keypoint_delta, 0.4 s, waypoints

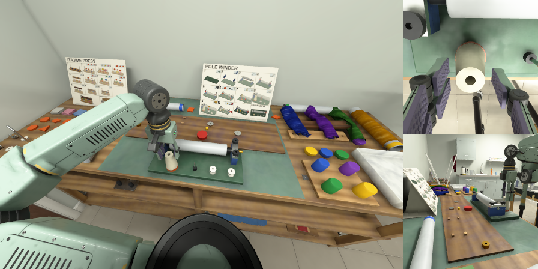R -127 420 314, 0 100 0, 99 0 -14, 50. Base. Head 2 45. Camera 529, 0 71 71, 100 0 0

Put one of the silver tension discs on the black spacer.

R530469547494499500503500500 B500500500
